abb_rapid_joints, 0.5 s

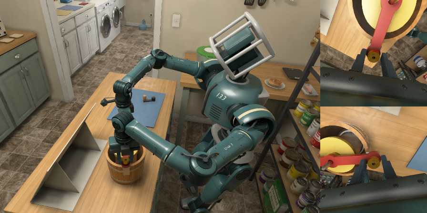R joints 106 9 -106 67 -69 85 47, 536 -27 1066, -1 1 -100, 12 -99 -1, 36. L joints 91 33 -80 78 -91 101 -43, 544 187 1066, -1 0 -100, -100 -3 1, 36. Torso joints 440. Base. Camera 553 764 1772, -18 -78 -60, -98 18 6
T_ROB_R: MoveAbsJ [106.1,9.3,-105.8,66.8,-69.4,84.8,47.2], vmax, fine, tool0;
T_ROB_R: g_MoveTo 35.9;
T_ROB_L: MoveAbsJ [90.8,32.6,-80.3,77.5,-91.4,100.6,-43.3], vmax, fine, tool0;
T_ROB_L: g_MoveTo 35.5;
Set_torso [440.3];
Set_base [0.0,0.0,0.0];

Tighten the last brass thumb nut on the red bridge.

T_ROB_R: MoveAbsJ [103.7,9.7,-101.5,66.6,-73.4,87.4,-13.7], vmax, fine, tool0;
T_ROB_L: MoveAbsJ [90.4,32.6,-79.5,77.6,-91.9,100.9,18.5], vmax, fine, tool0;
Set_torso [439.5];
Set_base [-0.1,0.0,0.0];
